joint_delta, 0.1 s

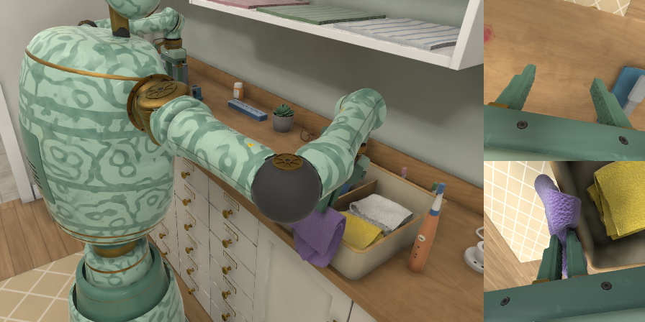R joints 116 92 -102 118 -130 132 -102, 322 -449 138, -23 3 -97, 96 -15 -23, 7. L joints 96 80 -76 119 138 -123 82, 401 387 167, 0 -1 -100, 1 100 -1, 70. Torso joints 279. Base. Camera -200 -855 600, 52 70 -49, 81 -58 3

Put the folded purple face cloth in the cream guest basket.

R488462497479516485499497
